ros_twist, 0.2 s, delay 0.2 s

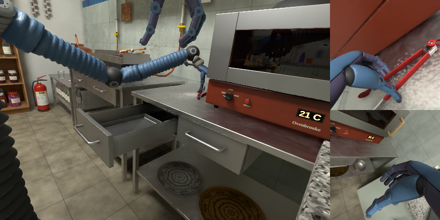R 694 125 997, 0 0 -100, 100 0 0, 70, tips 15 -5 144, 23 79 142, 6 79 142, -10 80 137. L 816 762 762, 6 -2 -100, -96 27 -7, 51, tips 15 -4 144, 23 -69 142, 6 -71 142, -11 -74 137. Camera 774 -248 977, -17 92 -34, 97 21 7

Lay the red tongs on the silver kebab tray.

right_twist: {linear: {x: 0.000, y: 0.000, z: 0.000}, angular: {x: 0.00, y: 0.00, z: 0.00}}
right_gripper: {position: 0.042}
right_thumb: {thumb_x: 0.001, thumb_y: 0.030, thumb_z: 0.006}
right_index: {index_x: 0.000, index_y: -0.033, index_z: 0.000}
right_middle: {middle_x: 0.000, middle_y: -0.038, middle_z: 0.000}
right_ring: {ring_x: 0.000, ring_y: -0.035, ring_z: 0.000}
left_twist: {linear: {x: 0.000, y: 0.000, z: 0.000}, angular: {x: 0.00, y: 0.00, z: 0.00}}
left_gripper: {position: 0.030}
left_thumb: {thumb_x: 0.004, thumb_y: -0.085, thumb_z: 0.009}
left_index: {index_x: -0.004, index_y: 0.039, index_z: -0.014}
left_middle: {middle_x: 0.000, middle_y: 0.022, middle_z: -0.010}
left_ring: {ring_x: -0.004, ring_y: 0.006, ring_z: 0.000}
